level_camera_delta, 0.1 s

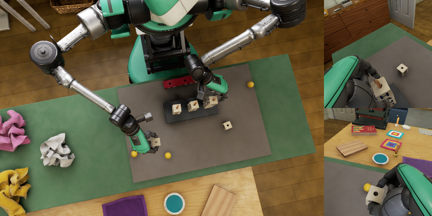R -24 941 -13, 50 86 4, 9 -1 -100, 16, tips 15 24 124, 15 65 125, 7 45 63, -10 42 56, -22 42 51. L 210 898 159, -1 94 -35, -100 -1 -1, 30, tips 15 -14 125, 15 -76 126, 7 -44 67, -10 -42 58, -22 -40 53. Base. Camera 1865, 0 99 14, 100 0 0

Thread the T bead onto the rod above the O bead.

R513463541501497500485t501513497i502489497m500500500r500500500l501499501 L501494510500500500509t500505499i500492499m500500506r500501505l500500504 B500500500
